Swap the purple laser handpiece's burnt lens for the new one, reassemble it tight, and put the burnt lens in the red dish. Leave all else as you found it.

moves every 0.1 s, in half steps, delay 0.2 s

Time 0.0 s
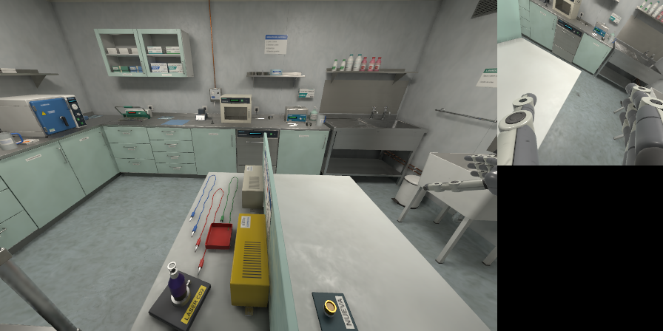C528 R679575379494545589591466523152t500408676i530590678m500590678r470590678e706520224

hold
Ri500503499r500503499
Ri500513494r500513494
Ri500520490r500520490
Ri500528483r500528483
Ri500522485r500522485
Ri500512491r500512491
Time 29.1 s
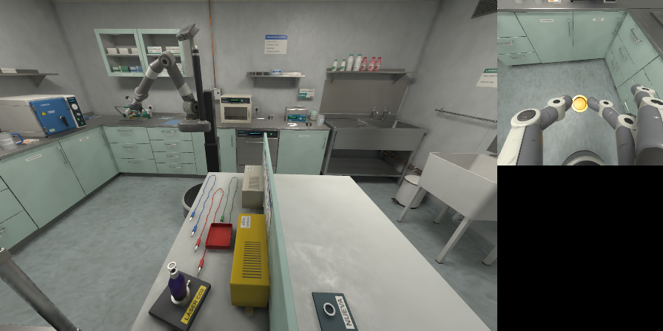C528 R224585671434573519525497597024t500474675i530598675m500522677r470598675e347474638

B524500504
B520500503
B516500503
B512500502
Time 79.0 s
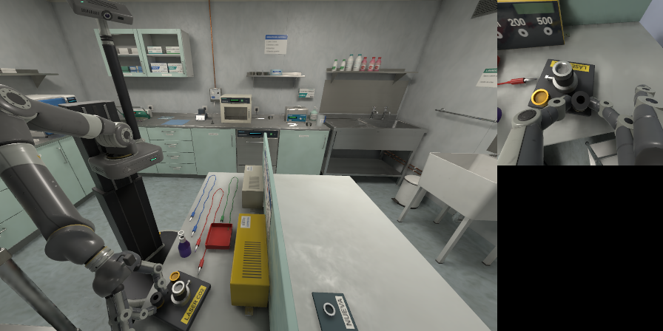C528 R432642318569570483475501403024t500475676i530604673m500522678r470607671e334519370

Rt500497500i500499501m500503500r500496503
Rt500497500r500497502
Ri500504498m500502500r500504497
Ri500510494m500502500r500512491
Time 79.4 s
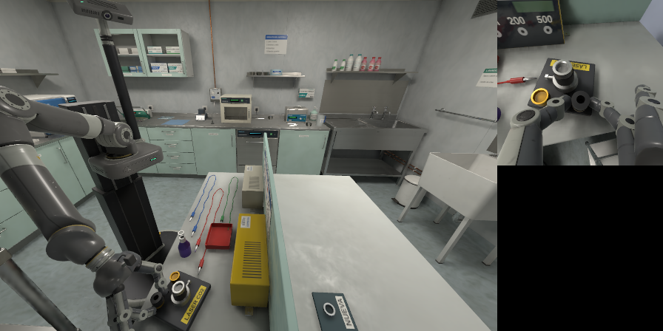C528 R432643318569570482475500403029t500472676i530604673m500525678r470605672e334520370

Ri500515489r500513491
Ri500511492r500519486
Ri500511491
Ri500508493r500509493
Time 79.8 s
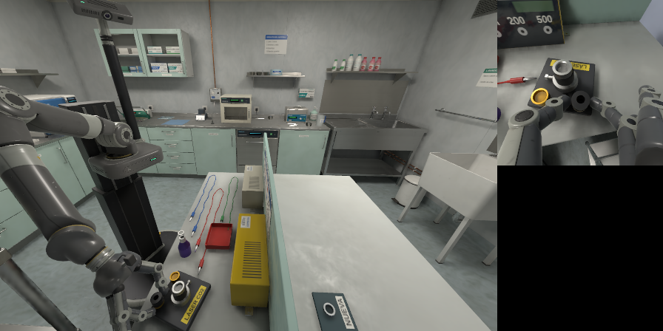C528 R432643318569570482475500403033t500470676i530611668m500527678r470608670e334520370

Ri500507494r500505495
R500496500t500497500m500502500r500504496
R500480500
R501464502t500498500m500502500
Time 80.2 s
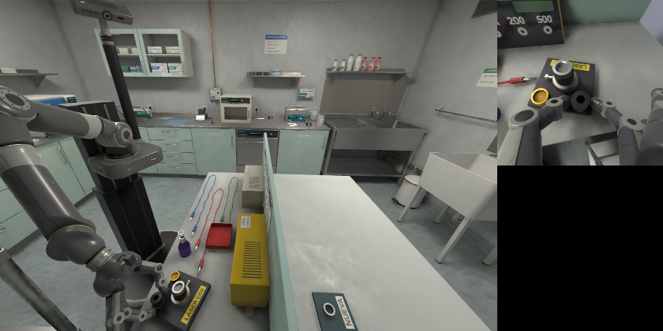C528 R432643318569570482475500403034t500470676i530623659m500528678r470621661e334520370

R503458508499502498500
R505464516499506498500t500499500m500502500
R505476519499510498500
R506494528502510499500e418542487
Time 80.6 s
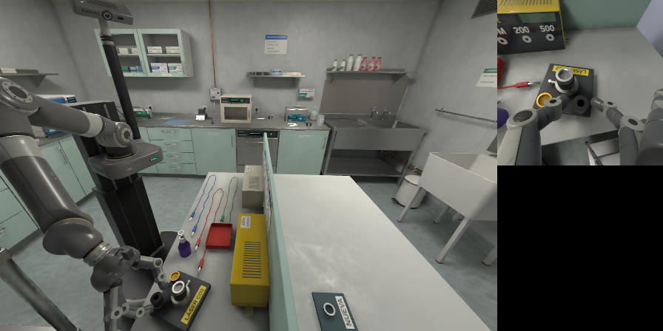C528 R432638318569570482475500403038t500468676i530625657m500529678r470620661e334514373

R506498528502512499500e387582477
R506488518498514497500e393592481
R507484520496512495500e424576490
R519490541496504498500e457556493
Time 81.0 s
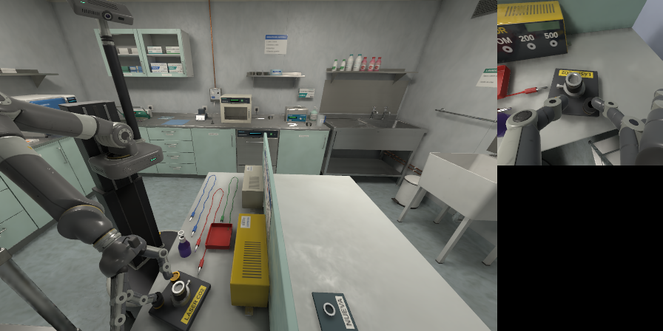C528 R434634324568570476466500406040t500467676i530625657m500531678r470620661e318523371

R524498555497500502500e484540492
R520508543498498501500e497528492
R511514524498496501500e505518494
R506512511e502510496
